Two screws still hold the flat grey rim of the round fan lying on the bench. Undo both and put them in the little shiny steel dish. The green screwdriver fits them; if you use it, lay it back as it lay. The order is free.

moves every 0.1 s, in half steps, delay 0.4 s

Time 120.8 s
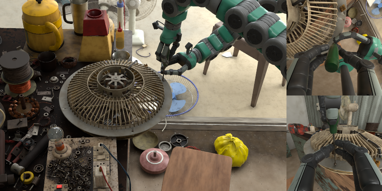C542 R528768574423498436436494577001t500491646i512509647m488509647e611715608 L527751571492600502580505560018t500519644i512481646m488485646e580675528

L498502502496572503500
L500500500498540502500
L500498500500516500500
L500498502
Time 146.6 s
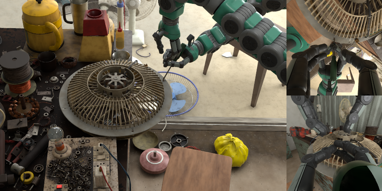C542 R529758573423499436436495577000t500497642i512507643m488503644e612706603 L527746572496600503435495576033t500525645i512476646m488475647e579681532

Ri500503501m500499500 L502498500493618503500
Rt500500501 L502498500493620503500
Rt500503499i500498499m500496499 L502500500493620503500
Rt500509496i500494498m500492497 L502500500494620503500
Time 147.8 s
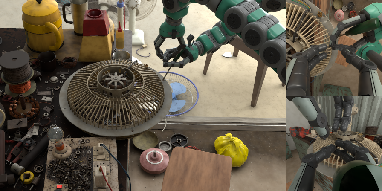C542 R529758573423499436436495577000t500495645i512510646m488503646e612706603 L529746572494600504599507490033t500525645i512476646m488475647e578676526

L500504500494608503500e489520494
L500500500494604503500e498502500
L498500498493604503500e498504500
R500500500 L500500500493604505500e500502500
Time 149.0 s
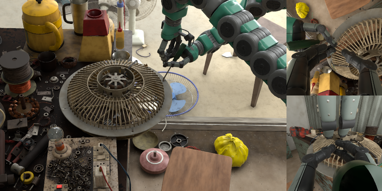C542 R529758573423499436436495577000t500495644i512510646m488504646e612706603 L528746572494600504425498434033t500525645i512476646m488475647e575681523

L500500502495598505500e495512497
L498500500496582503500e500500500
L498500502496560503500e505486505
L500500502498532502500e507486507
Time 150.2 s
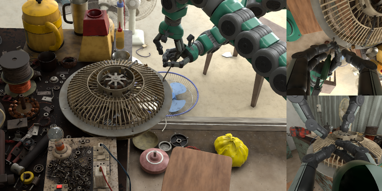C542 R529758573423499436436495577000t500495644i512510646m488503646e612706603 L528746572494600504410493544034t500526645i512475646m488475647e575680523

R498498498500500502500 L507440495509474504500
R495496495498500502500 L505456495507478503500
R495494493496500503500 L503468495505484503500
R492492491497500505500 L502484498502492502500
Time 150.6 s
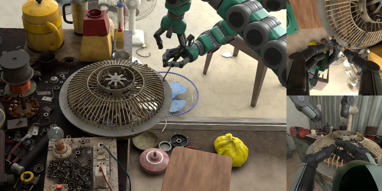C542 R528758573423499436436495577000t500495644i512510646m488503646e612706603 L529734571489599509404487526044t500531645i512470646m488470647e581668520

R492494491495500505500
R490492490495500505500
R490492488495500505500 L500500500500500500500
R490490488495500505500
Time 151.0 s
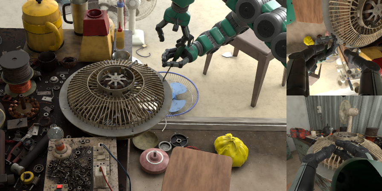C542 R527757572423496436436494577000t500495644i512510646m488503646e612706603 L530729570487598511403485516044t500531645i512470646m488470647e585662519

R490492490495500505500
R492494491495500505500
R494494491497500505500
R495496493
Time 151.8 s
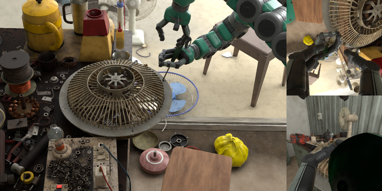C542 R524754568424488436436495577000t500495644i512510646m488503646e609710601 L530729570487598511402485516044t500531645i512470646m488470647e584662519

R498498498 L500502502502484500500t500499500m500501500
R498498498498500500500 L503502506502466498500t500494499i500504500m500505499
R497498496 L508502511504440497500t500499500i500501500m500501500
R495498495498500502500 L511504514506418497500t500494499i500505499m500505499
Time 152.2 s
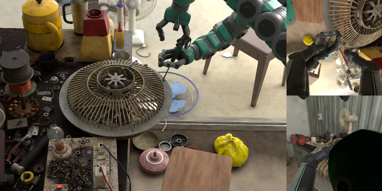C542 R524754568424487436436495577000t500495644i512510646m488503646e609710601 L530729570487598511402485516044t500531645i512470646m488470647e584662519

R495496493497500505500 L511502514508402499500t500501500i500500501m500499500
R493496493495500505500 L509504515508398500500
R493496493 L511504516509398502500i500499501
R492496491497500505500 L511504516511398502500t500501501
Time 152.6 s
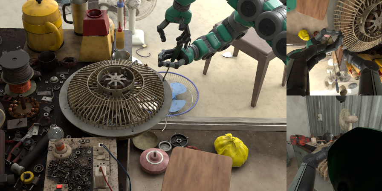C542 R523754567424486436436495577000t500495644i512510646m488503646e608711601 L531729572484598508404487477038t500528645i512472646m488473646e587662522

R492496491495500505500 L511502516513398504500
R492498491495500505500 L509502517514398508500
R492496491495500505500 L511502516514398510500
R495496493 L511502514514400510500
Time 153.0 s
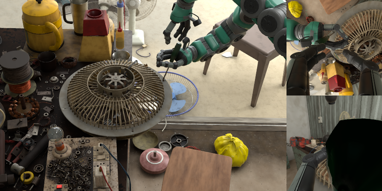C542 R522752565425481437436495577000t500495644i512510646m488503646e607712600 L533730575480598501451491413040t500529645i512472647m488472646e590663528

R495498495496500503500 L509502515516402511500
R495498495496500503500 L509504515516408511500
L510504510512428510500
L507504507507450507500
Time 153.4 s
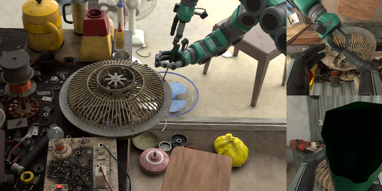C542 R520752564426477437436496577000t500495644i512510646m488503646e606715600 L535730578476597496512499401040t500529646i512472647m488472646e594665534

R500500498 L503502504505474503500
hold
hold
hold
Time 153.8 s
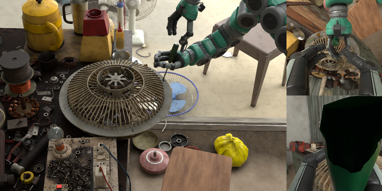C542 R520751563426475438436496577000t500495644i512510646m488503646e605716599 L537731580473596491560509421040t500529646i512472647m488472646e597667539

L502504500498500500500t500498499i500502499
L504508499496500501500t500495499i500504499m500502500
L506514501494500501500t500499500i500501500m500501501
L506518501492498500500t500498500i500501500m500501500
L504522501492498500500t500501500i500499500m500501500
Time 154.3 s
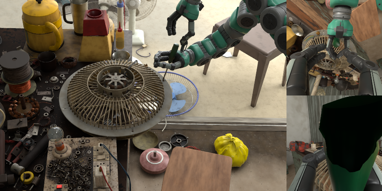C542 R519751563426475438436496577000t500495644i512510646m488503646e605716599 L537731580473596491563510423040t500529646i512472647m488472646e597668539

L500526500494500501500t500501500
L497524494496500501500
L495524493
L491526496
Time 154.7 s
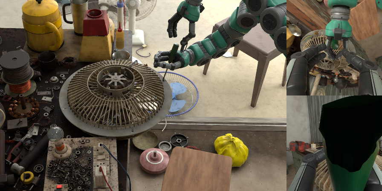C542 R519751563426475438436497577000t500495644i512510646m488503646e605716599 L538734580473595486564507423035t500526645i512474646m488473647e597672542

L493524497
L495520497
L497512496
L498506498
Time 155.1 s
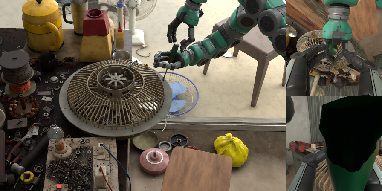C542 R519751563426475438436496577000t500495644i512510646m488503646e605716599 L537739579473595484564505423036t500527645i512474646m488473646e597673543

hold
hold
L500500498t500498500i500502500m500502500
L499500496
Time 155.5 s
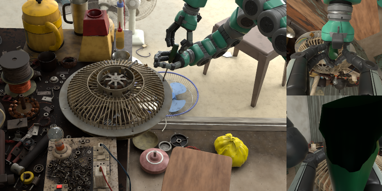C542 R519751563426475438436497577000t500495644i512510646m488503646e605716599 L536743579473595484564505423036t500527645i512474646m488473646e596674542

Lt500493498i500506499m500506499
Lt500499500i500501500m500501500
Lt500495499i500504499m500504499
Lt500503502i500499501m500499501
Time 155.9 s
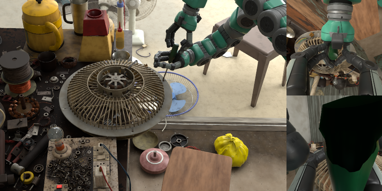C542 R519751563426475438436496577000t500495644i512510646m488503646e605716599 L536743578473595484564505423034t500526645i512475646m488475646e596674542

Lt500502501
Lt500503501
Lt500497500i500502500m500503500
Lt500495500i500505500m500505500
Lt500495500i500505500m500505500
Lt500495500i500505500m500505500
Lt500495500i500505500m500505500
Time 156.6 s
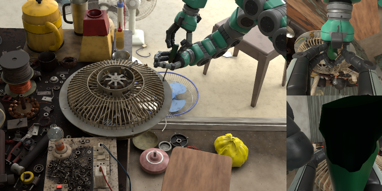C542 R519751563426475438436497577000t500495644i512510646m488503646e605716599 L536743578473595484564505423031t500524646i512477647m488476647e596673542

Lt500495500i500505500m500505500
Lt500499500i500501500m500506500
Lt500490496i500508497m500508497
Lt500479490i500516493m500515493
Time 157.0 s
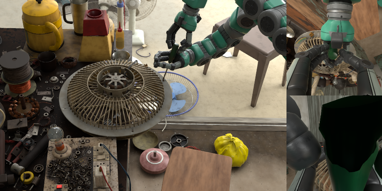C542 R519751563426475438436496577000t500495644i512510646m488503646e605716599 L536743578473595484564505423019t500518646i512482647m488482647e596673542

Lt500475487i500519491m500517491
R500500500500498502500 Lt500481491i500516494m500512495
Lt500481491i500517493m500512495
hold
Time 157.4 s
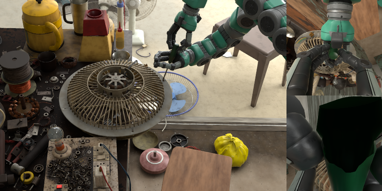C542 R520751563426475438437497577000t500495644i512510646m488503646e605716599 L536743578473595484564505423015t500516646i512484647m488486647e596673542

hold
Rt500500499m500499500
Rt500494500i500504500m500505500
Rt500484502i500512501m500516501
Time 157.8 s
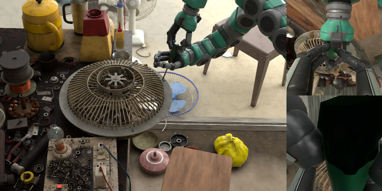C542 R520751563427474437436496577000t500495644i512510646m488503646e605717600 L536743578473595484564505423012t500515645i512484646m488487646e596673542

Rt500479501i500517500m500522500
Rt500481501i500514500m500520500
Rt500489500
hold
hold
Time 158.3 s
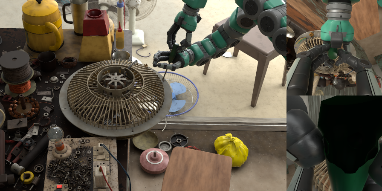C542 R520751563427474437436496577025t500479645i512522646m488519647e605717600 L536743578473595484564505423012t500515645i512484646m488487646e596673542

hold
hold
L498496498502500498500
L495492497504500497500
L491490494505500495500
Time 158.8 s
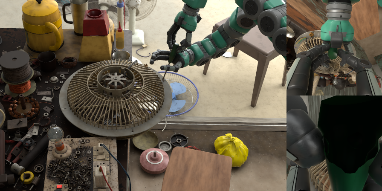C542 R520751563427474437436496577039t500471646i512527646m488528647e605717600 L536743578473595484564505423012t500515645i512484646m488487646e596673542

L488490492508502490500
L484494491510502486500
R500500502 L481494487512502486500t500479490i500519492
R503500506501500496500 L479496486514500485500t500477488i500521491m500515494
R506502511504500491500 L479494486515500485500t500474487i500523490m500517493
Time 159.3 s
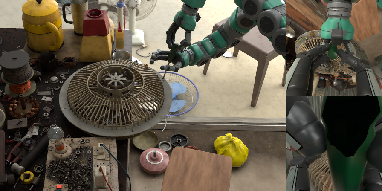C542 R520751563427474437436496577039t500471646i512527646m488528647e605717600 L535742578475596487564506423012t500515645i512484646m488487646e593673540

R512504520508500486500 L479496486514500485500t500473485i500524489m500518492
R515506528511500484500 L481498487512502486500t500474486
R518506531513500481500 L486500488508502488500
R518506531512500479500 L488500492507502493500
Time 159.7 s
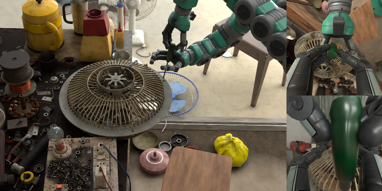C542 R520751564426476437436497577039t500471646i512527646m488528647e606715600 L531741575486599495564506423012t500515645i512484646m488487646e585674534

R524504532513500481500
R531504535510500486500
R537504536505500493500
R542508537e526496520
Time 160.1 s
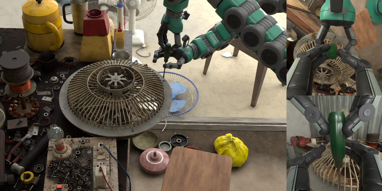C542 R523753569424490436436499577039t500471646i512527646m488528647e610706603 L528740573495600503563506423012t500514645i512484646m488487646e578679530

R538520527
R530530521
R518530511
R511522506
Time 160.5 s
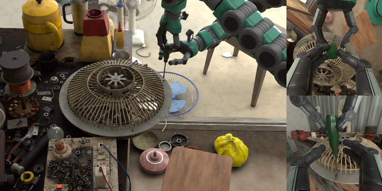C542 R530754576423499436436500577039t500471646i512528646m488528647e615702606 L528740573496600504563506423012t500514645i512484646m488487646e578679530

R505512503
R502504502
hold
hold
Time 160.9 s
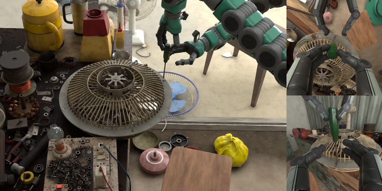C542 R536760580423500436436500577039t500471646i512528646m488528647e617706609 L528740573495600504563506423012t500514645i512484646m488487646e578679530

L499502496500496500500
L501504494
L501504494500496500500
L501504496
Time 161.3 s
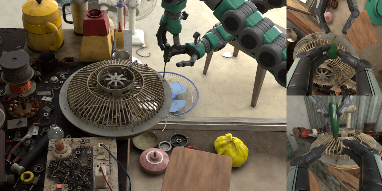C542 R536761580423500436436500577039t500471646i512528646m488528647e617706610 L528740573495600504563506423012t500514645i512484646m488487646e578679530

L500504498
hold
hold
hold
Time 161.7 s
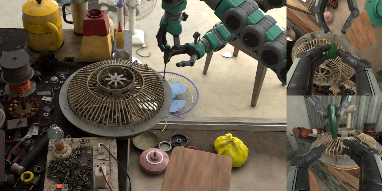C542 R536760580423499436436500577039t500471646i512528646m488528647e617706610 L528741572495600503565506425012t500514645i512484646m488487646e579676529

L498500498
hold
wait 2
L500500500
hold
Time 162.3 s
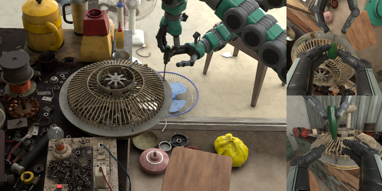C542 R536760580423500436436500577039t500471646i512528646m488528647e617706610 L527741571495600504565506425012t500514645i512484646m488487646e579676529

hold
L500502500500504500500
L500502500500506500500i500525488m500517493
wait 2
L500502500500502500500
L500504500
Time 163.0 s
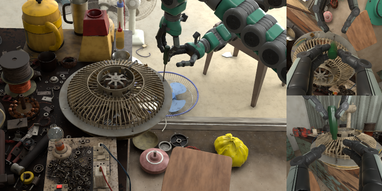C542 R536760580423500436436500577039t500471646i512528646m488528647e617706610 L527742571495600504564506423012t500514645i512484646m488487646e579676529

hold
hold
R498498498t500503500i500498500m500497500 L502502500502476498500
R495496497i500499500m500498500 L504502499504448497500
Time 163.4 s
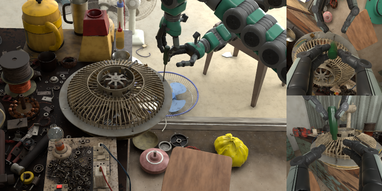C542 R536760580423500436436500577039t500471646i512528646m488528647e617706610 L527742571495600504563506422012t500514645i512484646m488487646e579676529

R493492493502500500500t500508498i500495499m500494499 L506502499504416497500e516498511
R492490489502500502500t500502500i500497500m500497500 L506502499503392495500e519504517
R490488488t500505498i500496499m500496499 L506502501505378495500e518514519
R487488486502500502500t500499501i500500501m500500501 L504500501505376495500e516522521
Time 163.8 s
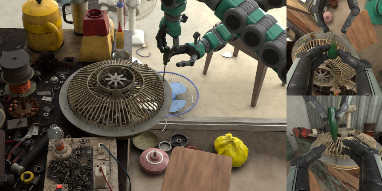C542 R536760580423499436436500577037t500472646i512527646m488527647e617706610 L528742571496600504571506430012t500514645i512484646m488487646e579676529

R487486486502500502500i500500501 L503500504505382495500e511520516
R490488488503500504500 L501500504504388497500e505518513
R490488490 L498500502504392497500e501506506
R488488490 L499500504506392497500e498498500
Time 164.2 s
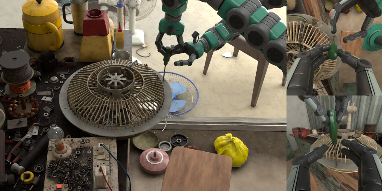C542 R534758578423500436436498577028t500478644i512523646m488523646e616704607 L529742571496600504600504498011t500514645i512485646m488487646e583678532

R488488488502500502500 L498500502507392495500e496504501
R490490488 L499500504505392495500e496506501
R492490489502500502500 L496500503505392495500e494500499
R493492493 L496500501506392497500e493498497
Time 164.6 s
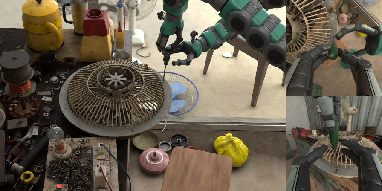C542 R531755575423499436436496577031t500476646i512524647m488524647e614702604 L529742572495600504572501570011t500514644i512485646m488487646e583679533

R495494495500502502500 L496500503506392497500e496500499
L496500503506406497500e493494493
L496500501506426497500e489484486
L498500500504454497500e491484485
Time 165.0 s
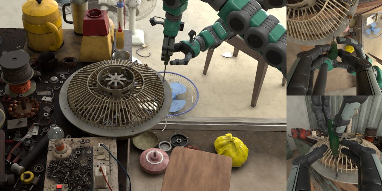C542 R529753573423499436436494576031t500476646i512524647m488524647e613701602 L529742572495600504503496600011t500514644i512485646m488487646e582680533

hold
L500502500500496500500
hold
Rt500502500i500498500m500497500
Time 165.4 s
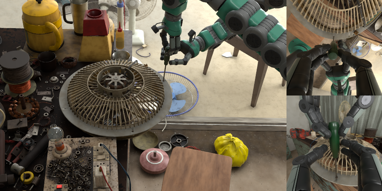C542 R529753573423499436436494577031t500476646i512524647m488524647e613701601 L528742573495600504446494584011t500514645i512485646m488487646e581678532

Rt500505500i500495500m500494500
Rt500505500i500495500m500494500
Rt500505500i500494500m500494500
Rt500505500i500494500m500498500
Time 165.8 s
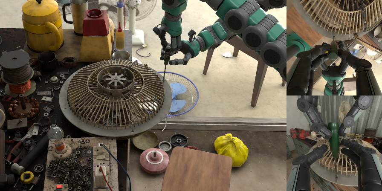C542 R529753573423499436436494577031t500476646i512524647m488524647e613701601 L528742572495600504442494581011t500514644i512485646m488487646e580678532

Rt500505500i500497500m500499499
Rt500505498i500496498m500494498
Rt500510495i500491496m500489496
Rt500515493i500486495m500485495
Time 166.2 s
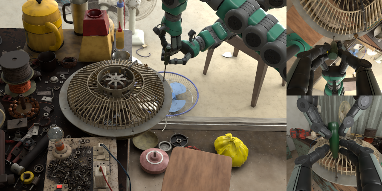C542 R529753573423499436437494577019t500482646i512518647m488519648e613701601 L528742572495600504442494581011t500514644i512485646m488487646e580678531

Rt500515493i500487495
R500500500m500486495
hold
Rt500515494
Lt500478489i500520491m500515494
Lt500491496i500509497m500507498
Lt500501500i500499500m500499500
Lt500501500
Lt500501500i500498500m500498500
Lt500502500i500498500m500498500
Lt500504500i500496500m500495500
Lt500508500i500492500m500491500
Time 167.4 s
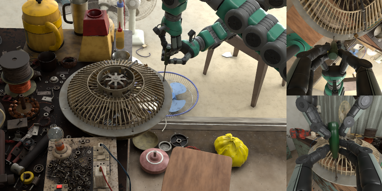C542 R529753573423499436437494577017t500483645i512517646m488517647e613701601 L528742572495600504442494581015t500516645i512483646m488485646e581678532

Li500492500m500490500
Li500496500m500495500
hold
L500496500498518502500i500501500
L502490498496540503500
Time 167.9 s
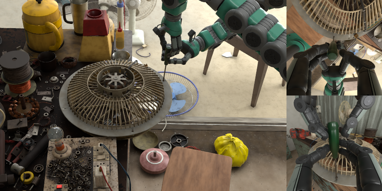C542 R529753573423499436437494577017t500483645i512517646m488517647e613701601 L528742573495600504442494581032t500524645i512475646m488475646e581678532

L502490498494572503500
L500496498494598503500
L502500500494612503500
L502500500494616503500
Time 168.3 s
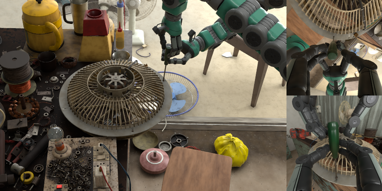C542 R529753573423499436437494577017t500483645i512517646m488517647e613701601 L528741573495600503454495588033t500525645i512475646m488475646e581677531

L502500500494616503500
L502502498494616503500
L500502498494612503500
L500502498494610501500
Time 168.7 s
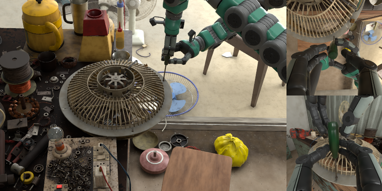C542 R529753573423499436437494577017t500483645i512517646m488517647e613701601 L529741572494600503526499596033t500525645i512475646m488475646e579675529

L500500498494606501500e488514492
L500500498494606503500e495504495
L502498498494606503500e499498496
L500500498494606503500e500500498
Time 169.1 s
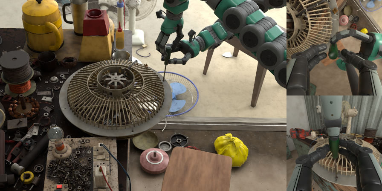C542 R529753573423499436437494577017t500483645i512517646m488517647e613701601 L529741572495600503588503548033t500525645i512475646m488475646e577677526

L500500500494606503500e500500500
L498500500494606503500e500500500
L498500500494606503500e498504498
L500500500494606503500e500500500
